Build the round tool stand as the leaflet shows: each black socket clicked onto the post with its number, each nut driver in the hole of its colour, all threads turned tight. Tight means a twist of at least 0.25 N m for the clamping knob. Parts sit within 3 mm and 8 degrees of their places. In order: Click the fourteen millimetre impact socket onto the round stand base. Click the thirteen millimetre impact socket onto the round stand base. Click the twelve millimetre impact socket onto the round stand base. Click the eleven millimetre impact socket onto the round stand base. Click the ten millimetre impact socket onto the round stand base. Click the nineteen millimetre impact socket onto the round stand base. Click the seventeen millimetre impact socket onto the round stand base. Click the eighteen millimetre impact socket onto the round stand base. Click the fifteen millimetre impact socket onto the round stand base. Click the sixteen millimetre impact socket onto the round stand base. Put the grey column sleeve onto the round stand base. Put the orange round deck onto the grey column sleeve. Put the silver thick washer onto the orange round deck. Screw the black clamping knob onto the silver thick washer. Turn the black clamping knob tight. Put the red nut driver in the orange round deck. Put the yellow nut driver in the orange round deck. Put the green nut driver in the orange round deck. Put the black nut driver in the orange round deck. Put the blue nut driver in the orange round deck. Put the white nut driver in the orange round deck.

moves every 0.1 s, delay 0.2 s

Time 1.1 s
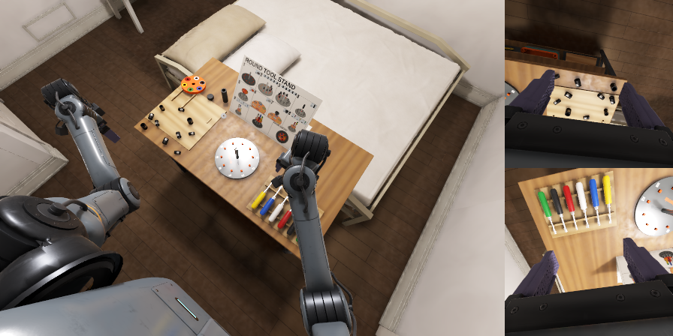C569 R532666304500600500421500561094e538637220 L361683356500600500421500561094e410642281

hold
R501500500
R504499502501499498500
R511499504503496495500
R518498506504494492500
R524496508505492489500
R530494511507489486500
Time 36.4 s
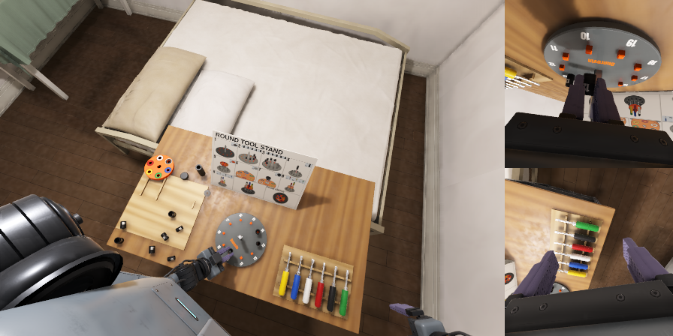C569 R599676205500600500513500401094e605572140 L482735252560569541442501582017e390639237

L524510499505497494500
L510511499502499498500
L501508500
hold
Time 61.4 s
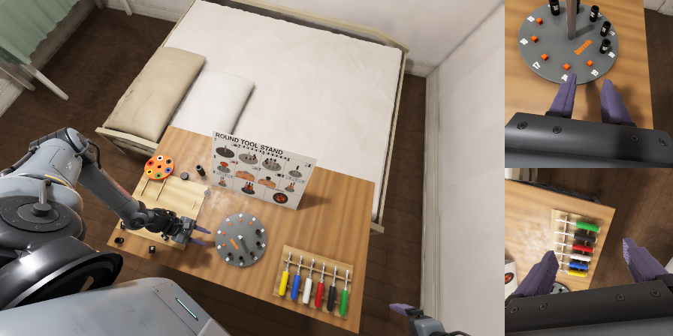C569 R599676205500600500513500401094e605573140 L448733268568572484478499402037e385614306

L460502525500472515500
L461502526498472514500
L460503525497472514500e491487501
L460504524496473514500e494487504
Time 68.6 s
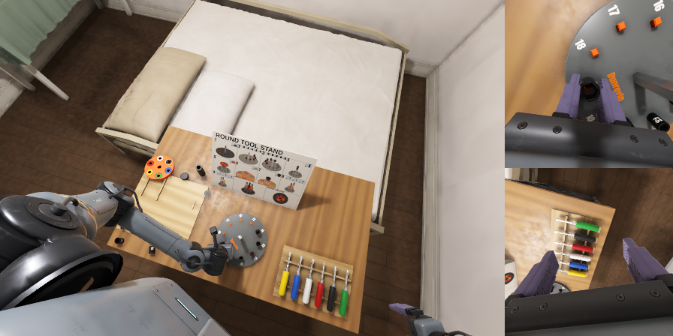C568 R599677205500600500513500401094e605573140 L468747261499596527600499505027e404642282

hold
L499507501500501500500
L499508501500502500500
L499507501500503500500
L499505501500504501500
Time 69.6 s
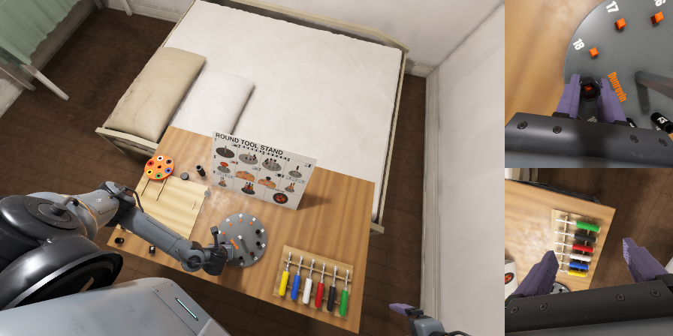C568 R599677205500600500513500401094e605573140 L468748261500596527600500501027e405642282

L499501501500501500511
hold
hold
hold
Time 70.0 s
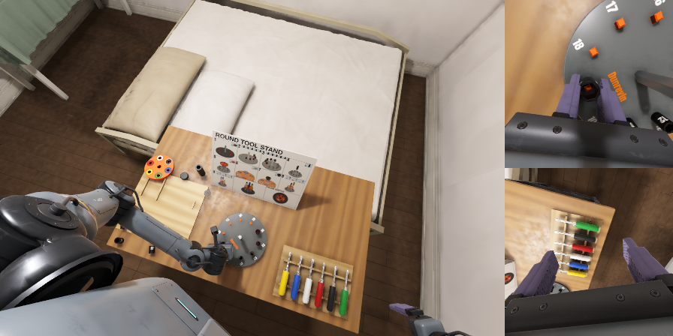C569 R599676205500600500513500401094e605573140 L468747261500596527600500500027e405642282

hold
hold
L500499499
L500493499
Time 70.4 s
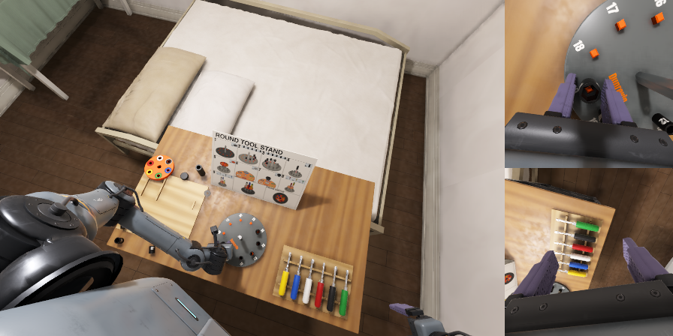C568 R599676205500600500513500401094e605573140 L467748261500596527600500500038e405642282

L499485500499500500500
L496479501
L491477500497500500500
L479483498493499500500
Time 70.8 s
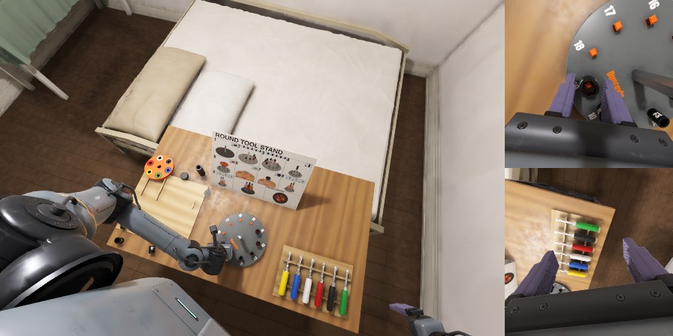C569 R599676205500600500513500401094e605573140 L467742261500597526600500500038e402640285

L465490497490498500496
L456494497487498500500
L455496497486499500500
L452498497485499500500
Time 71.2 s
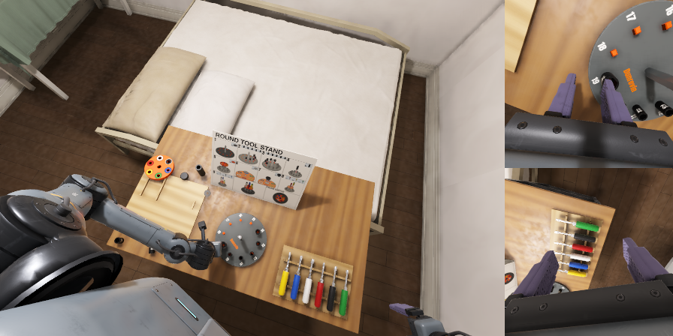C569 R599676205500600500513500401094e605573140 L453736260500599512600500502038e385631283

L448499496484498500500
L446500496483497499500
L446501496482497499500
L446501496482498499500
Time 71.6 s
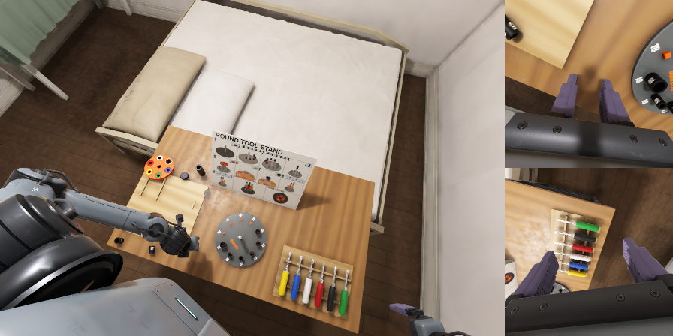C569 R599676205500600500513500401094e605573140 L431735258501599489600500505034e371617285

L447502496483498499500
L447504495483498499500
L449505496484498499500
L456506497486498499500
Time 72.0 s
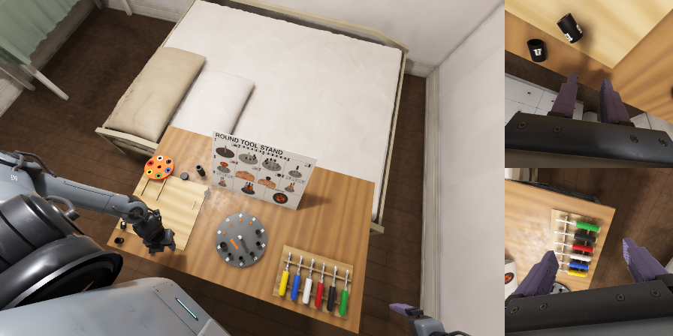C568 R599677205500600500513500401094e605573140 L407736256503593463600500508034e367607290

L462508497488499499500
L475509498492499499500
L486509499495499500500
L494506499
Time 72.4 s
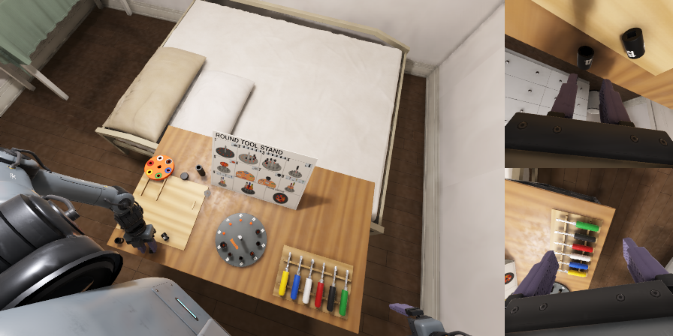C568 R599677205500600500513500401094e605573140 L391740255506585448599500511034e367608290

hold
hold
hold
L503509501500499500500
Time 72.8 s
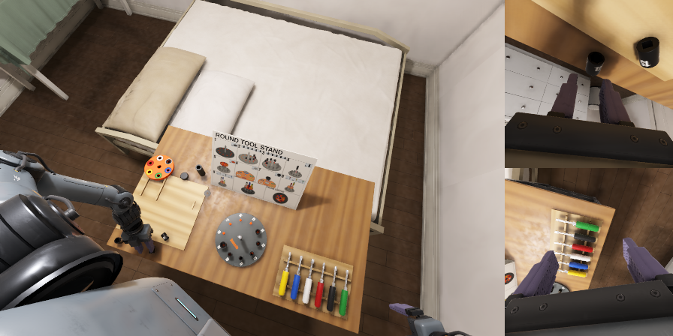C569 R599677205500600500513500401094e605573140 L389741254506584446599500511034e368609290

L504518501
L504521499500499499500
L501520500
L500514500
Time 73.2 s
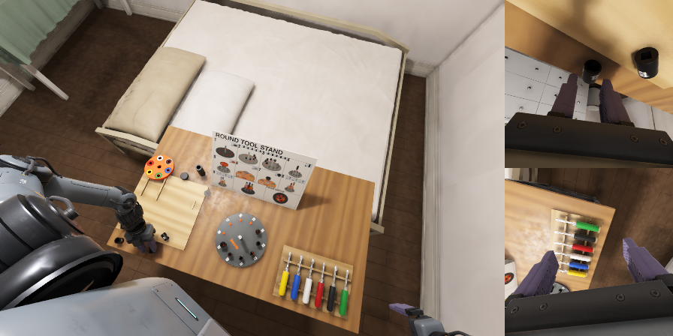C568 R599676205500600500513500401094e605573140 L391747254507584446599500512034e371615288

L501508500500500500466
hold
hold
hold
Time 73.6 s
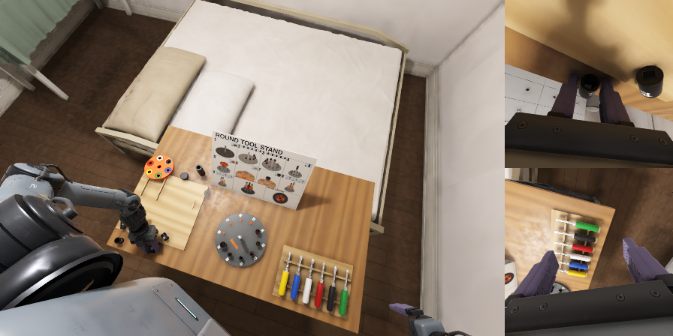C569 R599677205500600500513500401094e605573140 L391751254507584446599500513034e373619286

hold
hold
L501499501
L501493501
L500484500501500501500
